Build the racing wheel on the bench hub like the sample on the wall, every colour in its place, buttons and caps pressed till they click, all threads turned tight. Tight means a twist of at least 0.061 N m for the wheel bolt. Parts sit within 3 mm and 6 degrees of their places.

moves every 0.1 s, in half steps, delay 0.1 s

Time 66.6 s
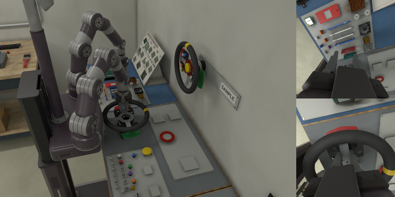C538 R470750539500600500596500526026e455637500 L462728604500600500597500475046e432619567

hold
hold
R498494495
hold
hold
R500494496
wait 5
R499496497
R500500496
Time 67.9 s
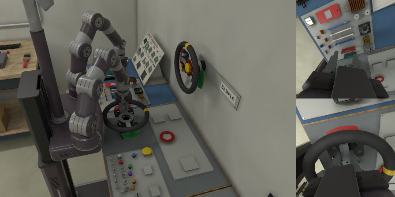C538 R470750539500600500596500526026e455637500 L462728604500600500597500475046e432619567

R500502496
R500504496
R500504496
R500504496
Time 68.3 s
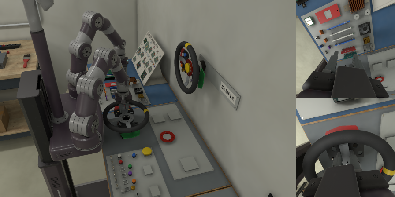C538 R470752539500600500596500526026e455639501 L462728604500600500597500475046e432619567

hold
hold
R497496497
hold
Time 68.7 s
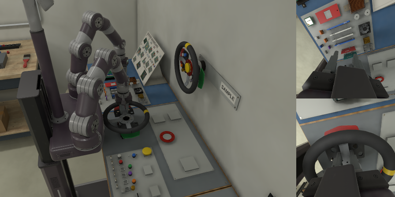C538 R470753539500600500596500526026e455639501 L462728604500600500597500475046e432619567

hold
R499494497498502499526
R499498497502502501500
R499500497502500501500
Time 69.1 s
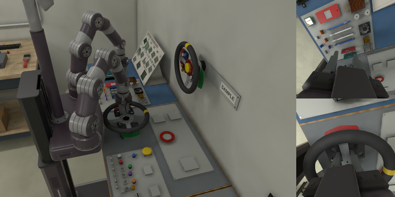C538 R470752539500600499597500526052e455639501 L462728604500600500597500475046e432619567

hold
hold
hold
hold
R497492497
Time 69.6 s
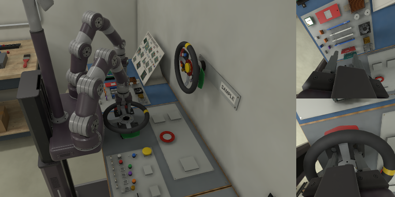C538 R470753539500600500596500526052e456639501 L462728604500600500597500475046e432619567

R497482497
R505460493500502500500
R517436490500506500500
R540430477500512500500
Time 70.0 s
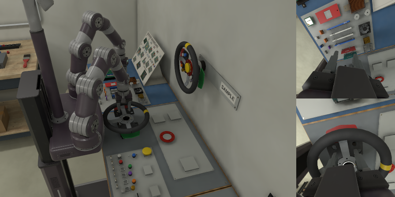C538 R471745538500600500597500524052e455634497 L462728604500600500597500475046e432619567

R565438462500520500500
R592458449500526500500
R611482440498532499500
R621498433498536499500
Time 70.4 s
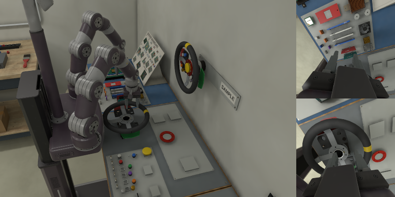C538 R486736530499600501599500510052e459629490 L462728604500600500597500475046e432619567

R623502432498538499500
R623504432499538497500
R621510433499538497500
R613530436499538497500
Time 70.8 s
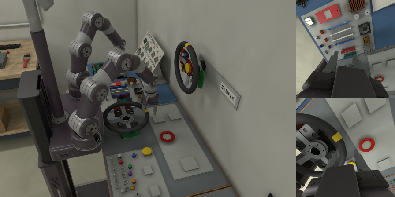C538 R514737515499600500598501480052e476633482 L462728604500600500597500475046e432619567

R603554443499538497500
R584576453501536498500
R563590463501532498500
R541588474499524497500
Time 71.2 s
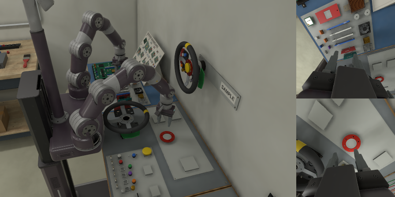C538 R532752505499600500590501456052e490646480 L462728604500600500597500475046e432619567

R524574484499514497500
R510550491
R502530496501502498500
R499512497
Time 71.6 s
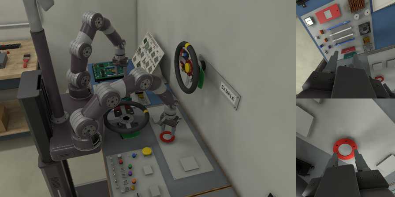C538 R535763504499600500587500451052e495654481 L462728604500600500597500475046e432619567

R499504497
hold
hold
hold
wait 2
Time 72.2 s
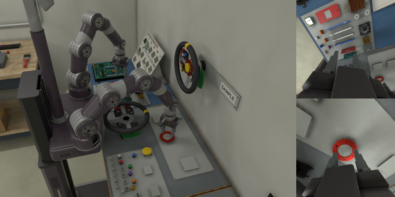C538 R535764504500600500587500451052e495655481 L462728604500600500597500475046e432619567

R498498499500500500540
R498498499500500500540
R499498497501500498531
hold
hold
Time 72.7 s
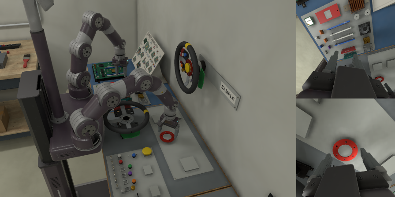C538 R535764504500600500587500451094e495655481 L462728604500600500597500475046e432619567

hold
R498500499
R496508498
R496518498
R496524498
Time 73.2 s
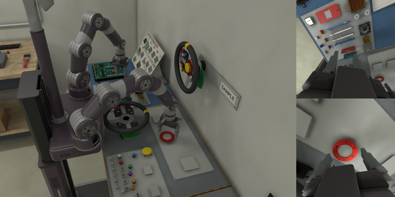C538 R535765504500600500587500451094e496656481 L462728604500600500597500475046e432619567

R498524499
R498518499
R498512499
hold
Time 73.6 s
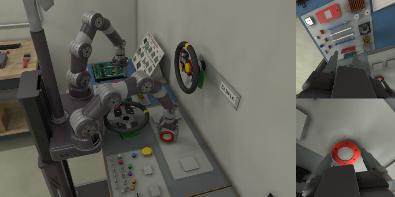C538 R535770504500600500587500451094e497659482 L462728604500600500597500475046e432619567

hold
hold
hold
R499500497
hold
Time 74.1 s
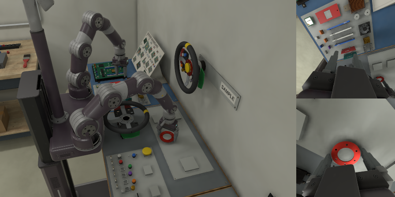C538 R535771504500600500587500451094e497659482 L462728604500600500597500475046e432619567

hold
R499498497500502500460
R499498497500500500460
R499498497500500500460
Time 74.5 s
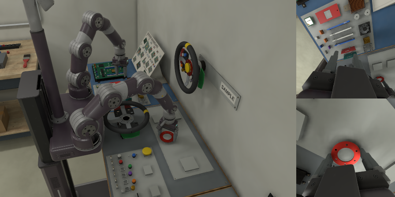C538 R535771504500600500587500450087e497659482 L462728604500600500597500475046e432619567

R499498497500500500490
R499498497500500500490
R498490499500500500490
R498480499
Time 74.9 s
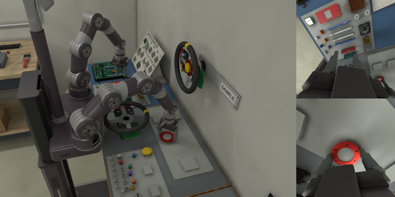C538 R535770504500600500587500450087e497659482 L462728604500600500597500475046e432619567

R498458499
R496430498
R488404502
R476390505
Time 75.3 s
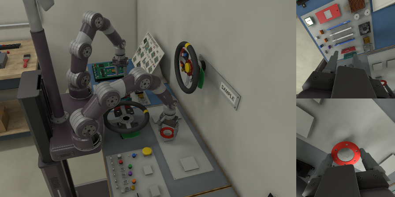C538 R534757504501600500587499450087e492649480 L462728604500600500597500475046e432619567

R453392513
R426406522
R404432530
R387456533
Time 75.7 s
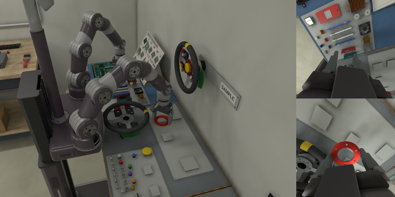C538 R521738509501600500587499450087e479634479 L462728604500600500597500475046e432619567

R377478536
R372492538
R372504538501498503500
R374512537e446484527 Le500502500
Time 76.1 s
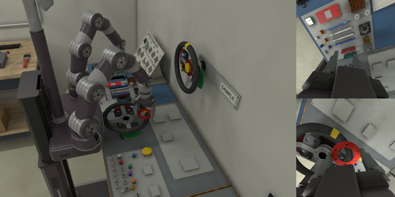C538 R498736516502600500587498450087e468628481 L462728604500600500597500475046e432619567

R388526532
R405542526
R434552518
R462552508
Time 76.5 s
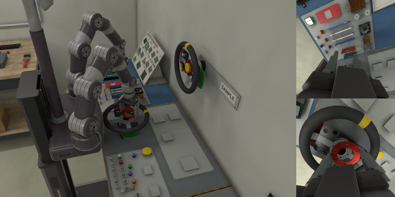C538 R476744523501600500587499451087e458629489 L462728604500600500597500475046e432619567

R484542502
R494526498
R498510499
hold
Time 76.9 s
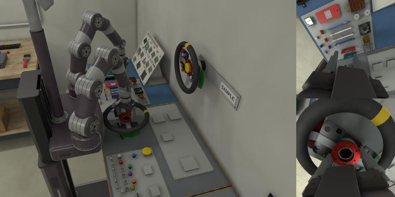C538 R474750524500600500587500451087e458633493 L462728604500600500597500475046e432619567

hold
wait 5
R497500497
R498502495500502500500
R498506495
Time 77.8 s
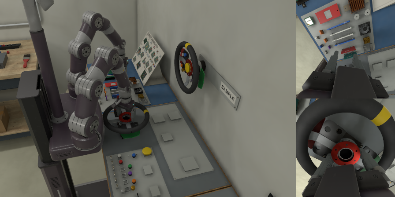C538 R474750524500600500587500451087e458633493 L462728604500600500597500475046e432619567

R497508497
R499508497
R499506497
hold
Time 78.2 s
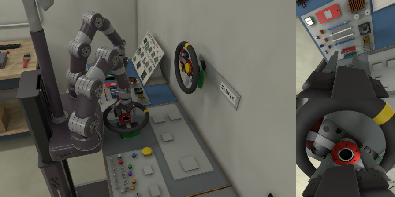C538 R474752523500600500587500450087e459634494 L462728604500600500597500475046e432619567

hold
hold
hold
R499498497
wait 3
R499500497500500500510
hold
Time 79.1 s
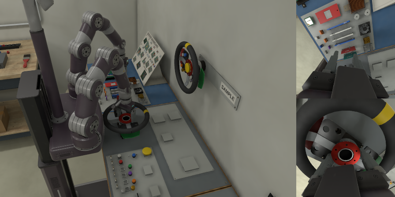C538 R474752523500600500587500450089e459634494 L462728604500600500597500475046e432619567

R499502497
hold
hold
hold
R497494497
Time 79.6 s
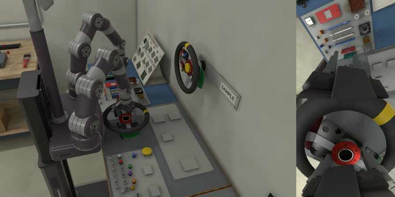C538 R474753523500600500587500450094e459634494 L462728604500600500597500475046e432619567

R497484497
R500468496
R503444486500498500500
R508430469500492500500
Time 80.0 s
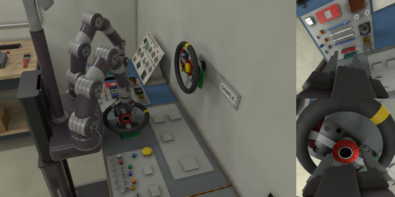C538 R474746522500600500587500451094e457630490 L462728604500600499597500475046e432619567

R518432440500486500500
R527450414500480500500
R537474390500474500500
R543494375498470499500
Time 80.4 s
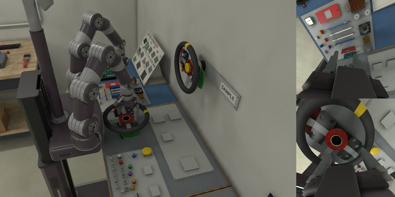C538 R478736510500600501592500460094e456622479 L462728604500600499597500475046e432619567

R545504369498468499500
R543510369496468498500
R542518370497470497500
R544526373497470497500
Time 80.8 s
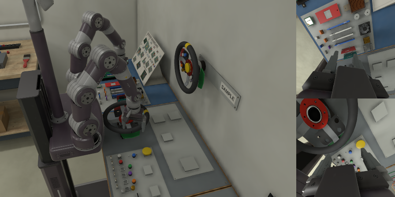C538 R487737484500600501598501482094e460619466 L462728604500600499597500475046e432619567

R544536373496468498500
R544542373496468498500
R543546375496470498500
R541548379496470498500
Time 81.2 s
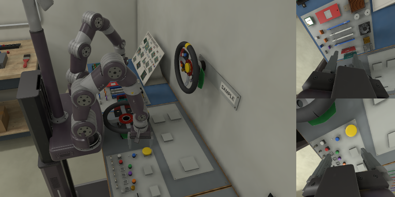C538 R496745459499600501600501504094e470622455 L462728604500600499597500475046e432619567

R536550385496472498500
R531548403497476497500
R521544427497482497500
R513538453496488498500
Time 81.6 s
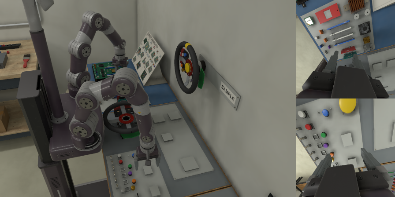C538 R504755438499600501597500522094e481631441 L462728604500600500597500475046e432619567

R505528476
R499518491
hold
R498500499
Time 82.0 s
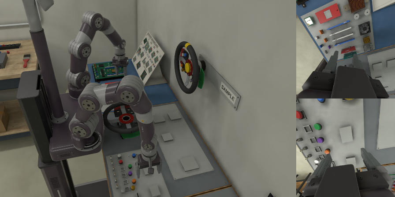C538 R505760433500600500597500526094e486636437 L462728604500600500597500475046e432619567

hold
hold
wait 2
R497500501
hold
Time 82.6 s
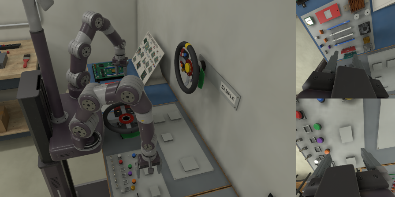C538 R505760433500600500597500526094e486636437 L462728604500600500597500475046e432619567

hold
hold
R500498500 B499502500
B493508500
R497498501 B484517500
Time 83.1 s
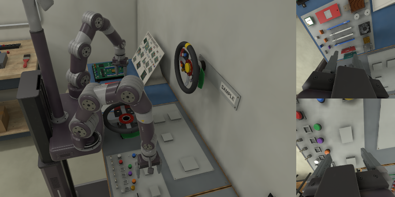C538 R505761434500600500597500526094e485636438 L462728604500600500597500475046e431619568

B475528499
B467537499
B461543499
B458546500
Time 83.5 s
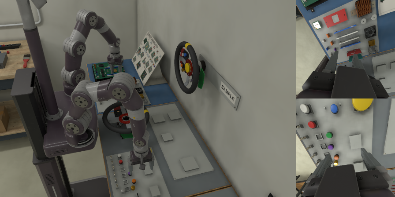C538 R490761443500600500597500526094e469636448 L448728613500600500597500474046e415619578

B458547499
B460545499
B463541499
B469534500
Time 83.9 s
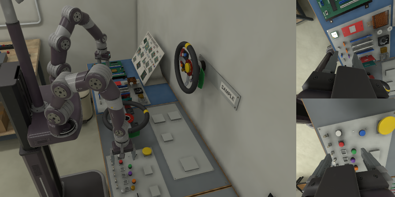C538 R468760457500600500597500525094e448636462 L426728627500600500597500474046e394619591

B477525500
B487515500
hold
hold
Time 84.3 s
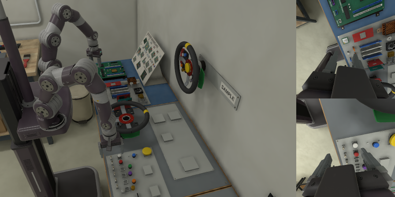C538 R457760464500600500597500525094e439637467 L414728634501600499597499474046e385619596

hold
hold
hold
hold
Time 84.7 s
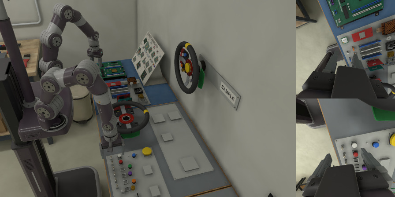C538 R459761463500600500597500525094e440636467 L417728633500600500597500474046e386619597

hold
hold
R498502499500500500460
R496504500500500500460
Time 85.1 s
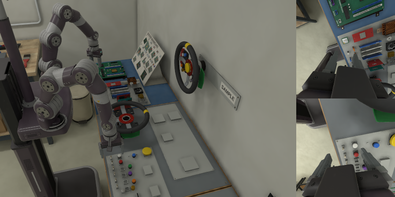C538 R458760463500600500597500525094e440636467 L416728634500600500597500474046e386619597

R492506503500498500460
R490508503500498500466
R490508503
R495506502
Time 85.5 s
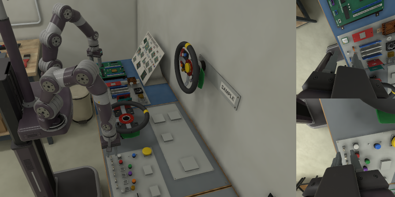C538 R457762464500600500596500526020e440638467 L416728634500600500597500474046e386619597

R496504500
hold
hold
hold
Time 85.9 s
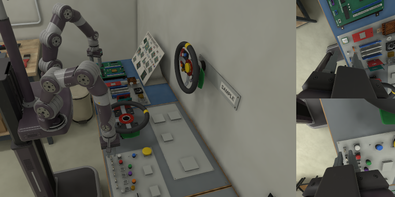C538 R456763464500600500596500526020e441638467 L416728634500600500597500474046e386619597

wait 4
R497502503
R494506504501500498500
R492512503
R493516501
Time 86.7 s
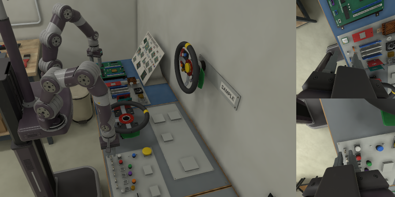C538 R456765465500600500596500526020e441639467 L416728634500600500597500474046e386619597

R497514501
R497510501
hold
R498500499
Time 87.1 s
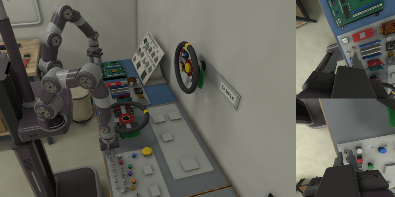C538 R455767465500600500596500526020e443642467 L416728634500600500597500474046e386619597

hold
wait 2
R498498499500498500480
hold
R498498499500500500500
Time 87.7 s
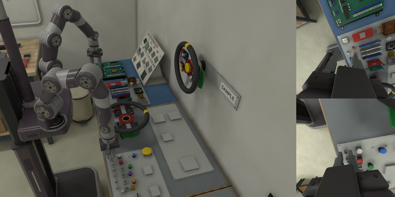C538 R456767465500600500596500527007e443642467 L416728634500600500597500474046e386619597

hold
R498494499
R496482498
R497460501
